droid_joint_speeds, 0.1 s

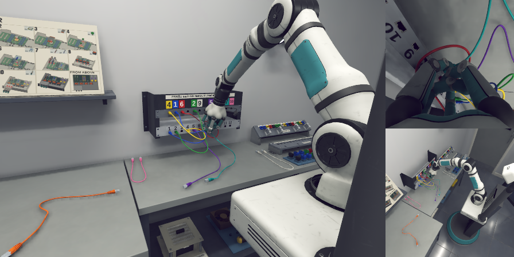R joints 7 33 90 12 42 -124, 713 -43 1020, 28 11 -95, -32 95 1, 7, tips 0 -2 141, -14 4 115, 6 13 140, -9 16 142, 20 7 90. Torso joints 703. Base. Camera -144 447 1308, 87 -40 -27, -41 -91 2

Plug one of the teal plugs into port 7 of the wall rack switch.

[-0.05, -0.03, 0.02, -0.14, -0.07, 0.21, 1.00, 0.000, 0.000, 0.000, 0.000, 0.000, 0.000, 0.000, 0.000, 0.000, 0.000, 0.000, 0.000, 0.000, 0.000, 0.000, 0.000, 0.000, 0.000, 0.00]
